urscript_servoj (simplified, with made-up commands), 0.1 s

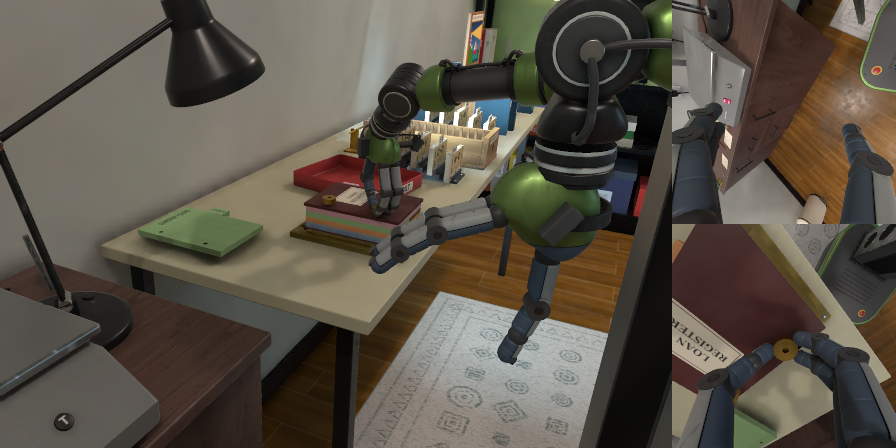R joints 30 -23 101 -25 -45 -138, 294 -368 891, -2 0 -100, -51 86 1, 20, tips 0 -19 145, 12 19 147, -12 17 146. L joints -14 -49 136 1 -91 14, 232 219 1027, 59 -1 -81, -81 0 -59, 126, tips 0 75 145, 12 -74 147, -12 -74 147. Torso joints 838. Base. Camera 306 674 1286, 6 -92 -39, -100 -8 3
right: servoj([0.5295, -0.4094, 1.7543, -0.4430, -0.7894, -2.4105])
right: rq_move(215)
right: set_thumb([0.000, -0.019, 0.145])
right: set_index([0.012, 0.019, 0.147])
right: set_middle([-0.012, 0.017, 0.146])
left: servoj([-0.2522, -0.8600, 2.3744, 0.0100, -1.5813, 0.2473])
left: rq_move(0)
left: set_thumb([0.000, 0.075, 0.145])
left: set_index([0.012, -0.074, 0.147])
left: set_middle([-0.012, -0.074, 0.147])
set_torso([0.838])
set_base([0.000, 0.000, 0.0000])

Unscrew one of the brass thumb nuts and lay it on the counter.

right: servoj([0.4822, -0.3933, 1.7419, -0.5780, -0.9073, -2.1169])
right: rq_move(200)
right: set_thumb([0.000, -0.023, 0.145])
right: set_index([0.012, 0.023, 0.147])
right: set_middle([-0.012, 0.023, 0.146])
left: servoj([-0.2556, -0.8590, 2.3742, 0.0098, -1.5824, 0.2507])
set_base([0.000, 0.000, 0.0001])
